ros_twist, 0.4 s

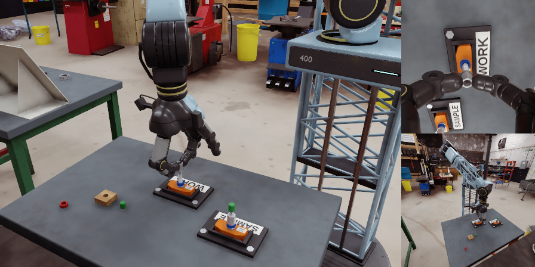R 604 -124 927, -7 -1 -100, -99 -10 8, 9, tips 0 -19 157, 30 101 174, 0 14 160, -30 99 175. Camera 1070 360 1353, -66 -60 -46, -66 75 -2

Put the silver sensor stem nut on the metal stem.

twist: {linear: {x: -0.001, y: 0.000, z: -0.044}, angular: {x: 0.00, y: 0.00, z: 0.00}}
gripper: {position: 0.000}
thumb: {thumb_x: 0.000, thumb_y: 0.000, thumb_z: 0.000}
index: {index_x: 0.000, index_y: 0.000, index_z: 0.000}
middle: {middle_x: 0.000, middle_y: 0.000, middle_z: 0.000}
ring: {ring_x: 0.000, ring_y: 0.000, ring_z: 0.000}
